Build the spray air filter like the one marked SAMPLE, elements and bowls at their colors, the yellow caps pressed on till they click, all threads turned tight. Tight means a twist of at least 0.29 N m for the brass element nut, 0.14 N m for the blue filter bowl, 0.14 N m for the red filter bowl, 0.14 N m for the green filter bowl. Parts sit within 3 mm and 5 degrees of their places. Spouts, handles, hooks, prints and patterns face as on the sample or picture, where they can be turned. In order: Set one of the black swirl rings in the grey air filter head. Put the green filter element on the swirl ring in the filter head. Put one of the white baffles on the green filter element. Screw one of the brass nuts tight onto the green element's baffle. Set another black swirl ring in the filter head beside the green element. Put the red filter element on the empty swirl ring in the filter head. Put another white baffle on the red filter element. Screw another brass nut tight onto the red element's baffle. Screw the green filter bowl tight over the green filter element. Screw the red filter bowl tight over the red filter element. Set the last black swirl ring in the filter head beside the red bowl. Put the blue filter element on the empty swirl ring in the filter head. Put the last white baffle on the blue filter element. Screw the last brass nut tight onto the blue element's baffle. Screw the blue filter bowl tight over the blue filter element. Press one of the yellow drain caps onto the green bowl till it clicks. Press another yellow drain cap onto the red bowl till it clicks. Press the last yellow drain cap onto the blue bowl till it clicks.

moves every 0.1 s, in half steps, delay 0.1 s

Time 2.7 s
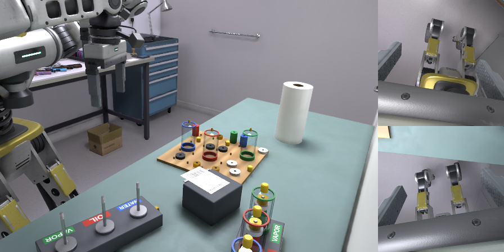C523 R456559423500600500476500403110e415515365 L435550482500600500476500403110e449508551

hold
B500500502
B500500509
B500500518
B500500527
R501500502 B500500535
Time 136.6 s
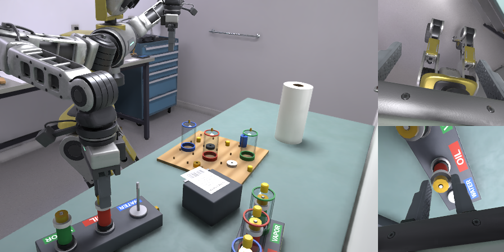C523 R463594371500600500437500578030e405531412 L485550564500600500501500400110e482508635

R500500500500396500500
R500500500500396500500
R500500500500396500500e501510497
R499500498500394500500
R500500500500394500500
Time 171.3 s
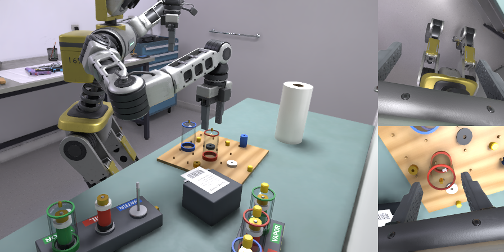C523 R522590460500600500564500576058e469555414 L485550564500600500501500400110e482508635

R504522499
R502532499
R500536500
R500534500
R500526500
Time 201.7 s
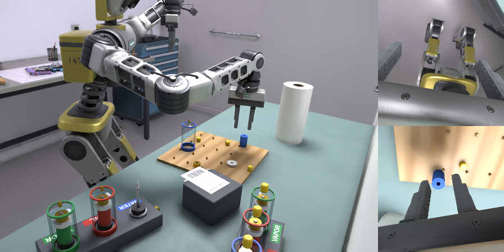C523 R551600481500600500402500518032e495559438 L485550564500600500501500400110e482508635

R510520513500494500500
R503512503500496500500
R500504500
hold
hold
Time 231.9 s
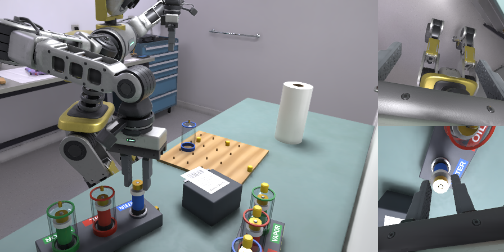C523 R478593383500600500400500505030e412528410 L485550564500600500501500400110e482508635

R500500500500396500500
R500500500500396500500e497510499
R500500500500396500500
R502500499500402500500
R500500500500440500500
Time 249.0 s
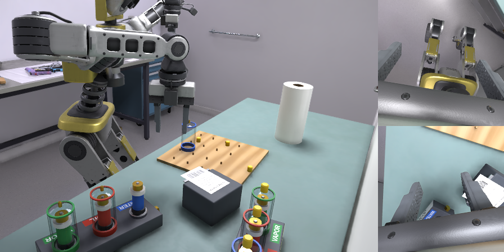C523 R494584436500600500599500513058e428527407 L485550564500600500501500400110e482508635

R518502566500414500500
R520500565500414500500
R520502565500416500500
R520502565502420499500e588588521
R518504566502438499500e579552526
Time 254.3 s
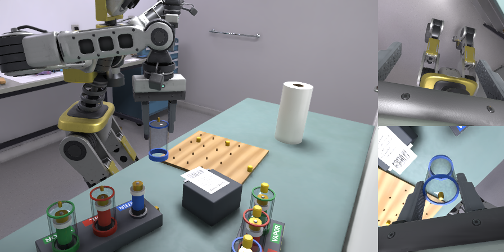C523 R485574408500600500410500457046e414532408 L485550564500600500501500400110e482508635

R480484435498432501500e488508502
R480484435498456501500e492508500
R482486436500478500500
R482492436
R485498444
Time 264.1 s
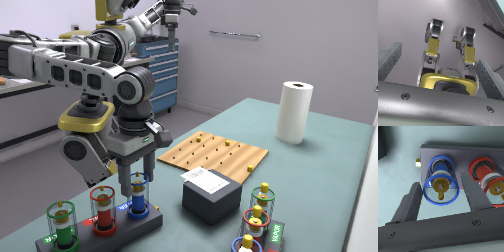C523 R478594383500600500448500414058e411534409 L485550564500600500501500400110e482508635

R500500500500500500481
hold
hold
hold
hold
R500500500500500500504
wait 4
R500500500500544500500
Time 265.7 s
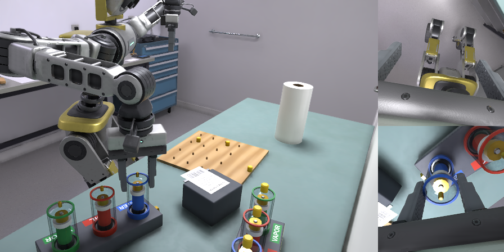C523 R478594383500600500401500489046e411533409 L485550564500600500501500400110e482508635

R500500500500604500500
R500500500500604500500e502500499
R500500500500604500500
R500500500500604500500
R500500500500604500500
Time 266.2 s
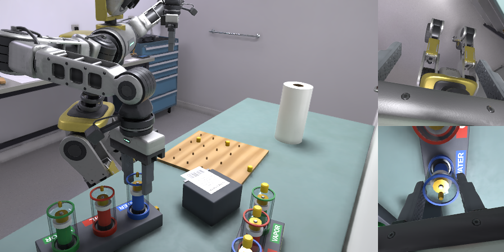C523 R478594383500600500437500577046e411531409 L485550564500600500501500400110e482508635

R500500500500604500500e500500500
R500500500500604500500
R500500500500604500500
R500500500500604500500
R500500500500604500500
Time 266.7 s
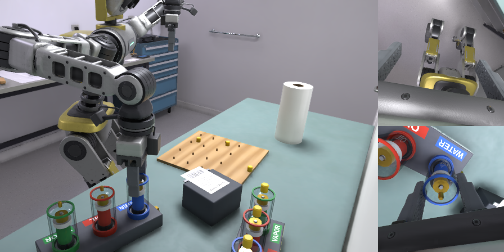C523 R478594383500600500530500595046e412530409 L485550564500600500501500400110e482508635

R500500500500606500500e500500500
R500500500500606500500
R500500500500604500500
R500500500500604500500
R500500500500604500500e500498500
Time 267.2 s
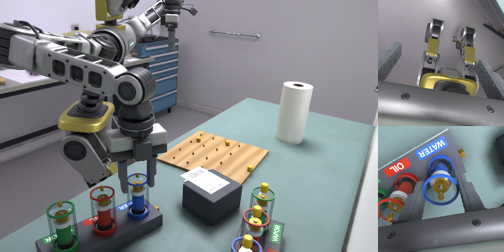C523 R478594383500600500596500526046e412528410 L485550564500600500501500400110e482508635

R500500500500604500500
R500500500500604500500
R500500500500604500500
R500500500500604500500e501494502
R500500500500600500500
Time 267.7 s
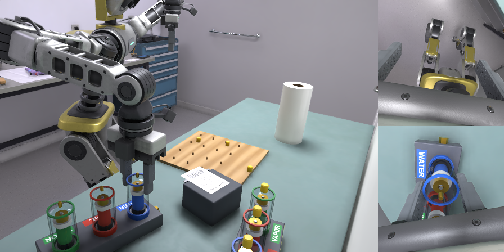C523 R478595383500600500575500434046e412526410 L485550564500600500501500400110e482508635

R500500500500584500500
R500500500500562500500e502500499
R500500500500542500500
R500500500500528500500
R500500500500516500500
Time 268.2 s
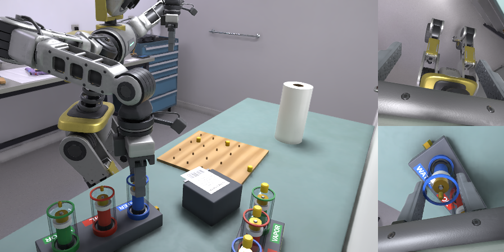C523 R478595383500600500530500405046e413526410 L485550564500600500501500400110e482508635

hold
hold
R500500500500508500500
R500500500500514500500
hold
hold
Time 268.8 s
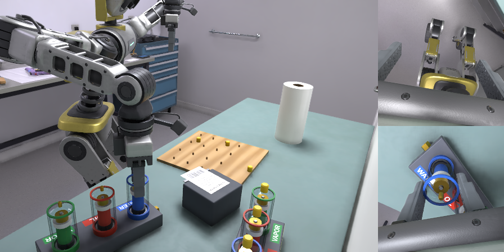C523 R478595383500600500524500403046e413525410 L485550564500600500501500400110e482508635

R500500500500506500512
hold
R500496500500502500500
R500474500500496500500
R503450501500492500500
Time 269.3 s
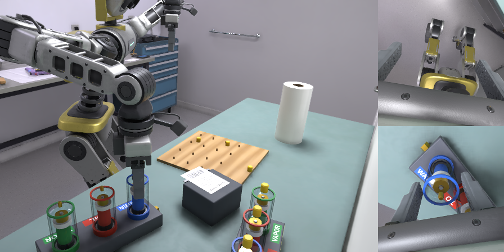C523 R478594383500600500523500403058e412525410 L485550564500600500501500400110e482508635

R517432514500488500500
R534430529500484500500e518508492
R559458549501480502500
R576492562501480502500
R583516566500482500500
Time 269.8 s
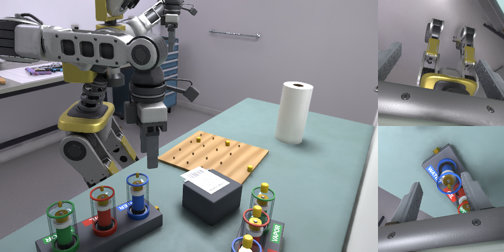C523 R488579391500600500537500407058e420528408 L485550564500600500501500400110e482508635

R583526566499482498465
R580530567500482500500
R580532567500482500500
R581532565502482499500
R581532565502482499500
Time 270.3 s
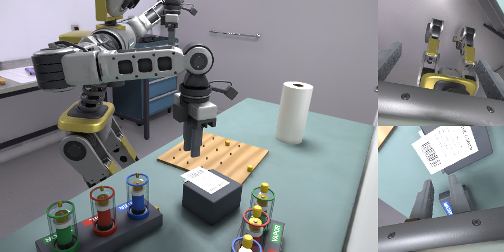C523 R511587410500600500552500415023e442544405 L485550564500600500501500400110e482508635

R582532567499482498500e588560521
R582532567499482498500e589548529
R581532565500482500500
R579534565500482500500
R579538565500482500500
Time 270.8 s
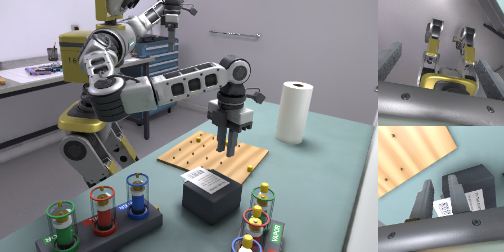C523 R533595428499600500566501425023e467558414 L485550564500600500501500400110e482508635

R576540562499482498500
R562542552499480498500
R545540538499482498500
R527532521499488498500
R511522507500492500500
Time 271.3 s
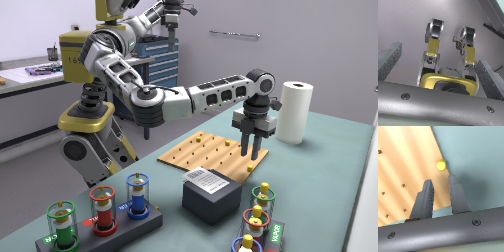C523 R550606442500600500578500437023e481564425 L485550564500600500501500400110e482508635

R503512503
hold
hold
hold
R499512498
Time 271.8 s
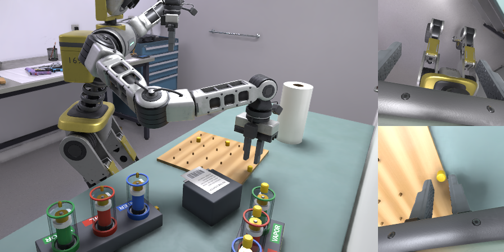C523 R551609442500600500579500439023e482564426 L485550564500600500501500400110e482508635

R499526498
R500532500
R500530500
R500520500
R500510500
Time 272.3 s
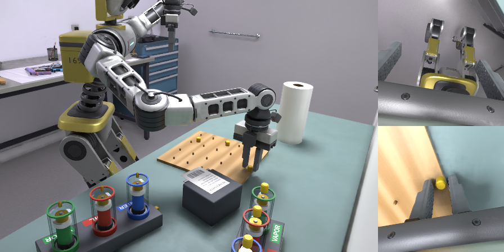C523 R551616442500600500579500439023e481567426 L485550564500600500501500400110e482508635

R500504500
hold
R500500500500500500477
hold
hold
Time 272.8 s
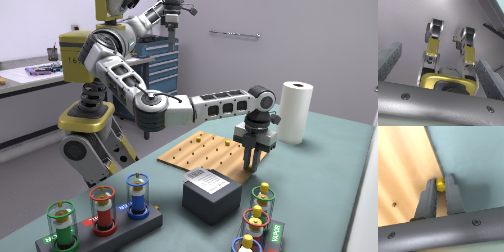C523 R551616442500600500579500439014e481567426 L485550564500600500501500400110e482508635

R500500500
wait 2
R497474499500502500500
R492448494500504500500
R474430479500508500500
R457424463500510500500
R440434448500510500500
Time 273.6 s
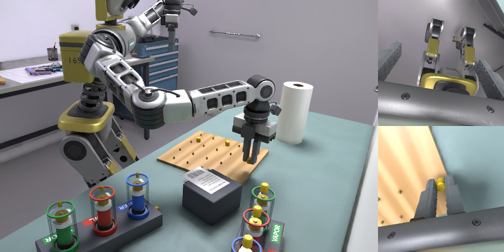C523 R547604439500600500576500436014e477562421 L485550564500600500501500400110e482508635

R429450440500510500500
R422464436501510502500
R419472435501510502500
R418476433500512500500
R420478431500512500500
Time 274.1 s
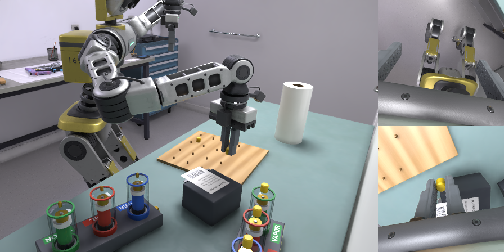C523 R526592422500600500570500428014e454552408 L485550564500600500501500400110e482508635

R420478431501510502500
R418480433503510501500
R418480433500510500500
R418478431500510500500
R420478431500510500500e424442513
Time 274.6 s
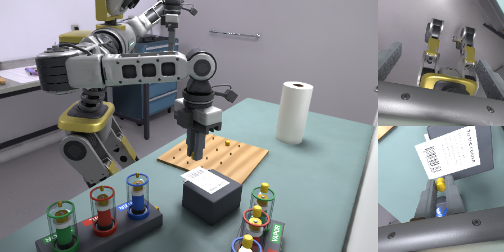C523 R504587403500600500562500422014e429533405 L485550564500600500501500400110e482508635

R420480431500512500500e432454517
R418480431500512500500e437462520
R418478431500510500500e443470520
R418478431498510501500
R418480433499510503500
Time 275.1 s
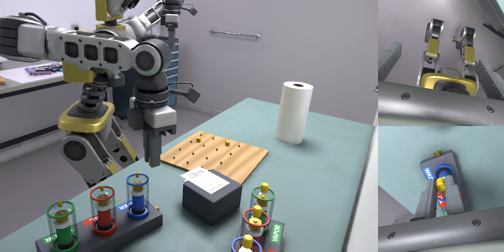C523 R481581384501600500554500416014e412523411 L485550564500600500501500400110e482508635

R420480433501510502500
R420482431500510500500
R418488431500510500500
R418496433498510501500e482502508
R432510444498512501500e490510501
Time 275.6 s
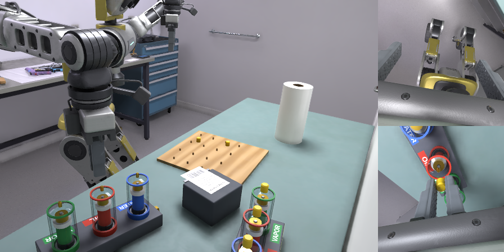C523 R458576365501600501545500411014e405521415 L485550564500600500501500400110e482508635

R450522459501510502500e496512499
R474524477501508502500
R491520490
R499514498498502501500
R500508500
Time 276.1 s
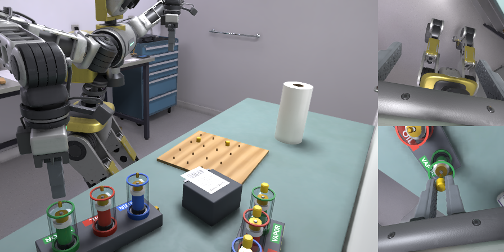C523 R449581358500600501539501408014e404523414 L485550564500600500501500400110e482508635

hold
hold
hold
R500502500
R500506500
R500510500
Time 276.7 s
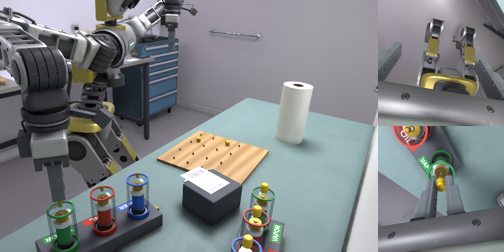C523 R449583358500600500538500408014e404523414 L485550564500600500501500400110e482508635

R500512500
R500512500
R500512500
R500510500
R500510500
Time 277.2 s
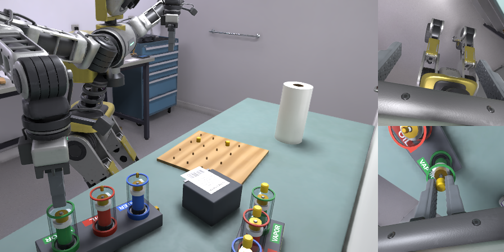C523 R449586358500600500538500408014e404524414 L485550564500600500501500400110e482508635

R500510500
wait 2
R500506500
R500512500
R500516500
R500520500
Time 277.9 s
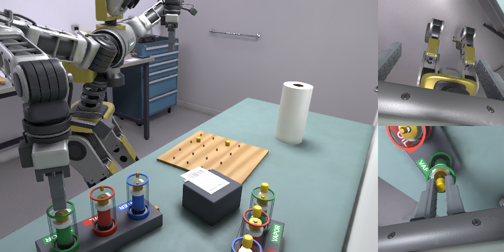C523 R449587358500600499538499408014e404524414 L485550564500600499501499400110e482508635

R500522500
R500526500
hold
hold
R500514500
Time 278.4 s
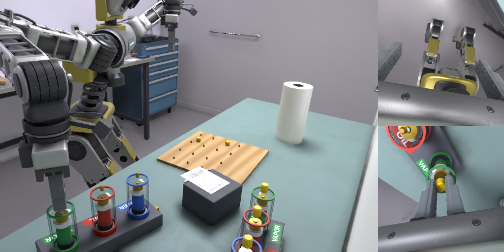C523 R448587358500600499538499408014e404524414 L485550564500600499501499400110e482508635

R500506500
R500500500
R500498500
R500496500
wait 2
R500500500
hold
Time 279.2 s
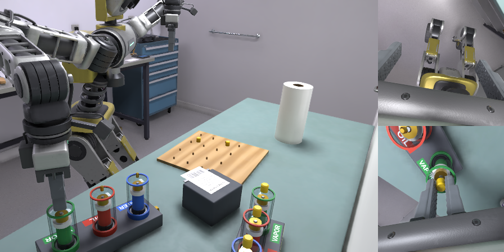C523 R448587358500600500538500408014e404523414 L485550564500600500501500400110e482508635

hold
hold
R500500500500500500510
R500500500500500500509
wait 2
R500490500500498500500
R500466500500494500500
